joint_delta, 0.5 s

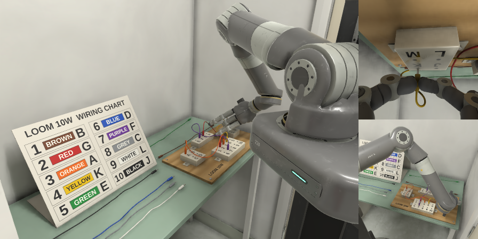R joints 87 74 -40 95 -35 -79 -22, -100 -667 61, 35 -66 -67, 89 45 2, 1, tips 0 -14 158, 30 97 176, 0 10 161, -30 96 175. Torso joints 849. Base. Camera 464 377 562, -27 -88 -38, -96 29 1

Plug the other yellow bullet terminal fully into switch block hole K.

R501507503496504503496499t500522484i500498501m500466472r500498501 B500500500
